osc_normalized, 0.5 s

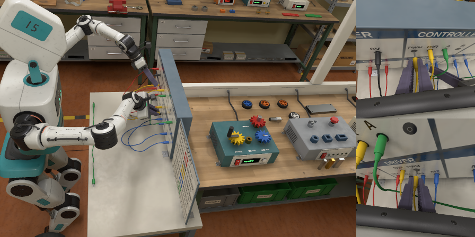R 607 48 119, 57 40 -71, -1 -87 -50, 11. L 606 145 238, 57 -22 -79, -1 -96 26, 11. Base. Camera 350 -1102 1204, 23 69 -68, 97 -19 13

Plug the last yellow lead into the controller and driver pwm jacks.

[0.159, -0.028, -0.010, -0.008, -0.020, -0.011, 1.00, 0.152, 0.008, -0.004, 0.005, -0.019, 0.010, 1.00, -0.002, 0.000, 0.000]
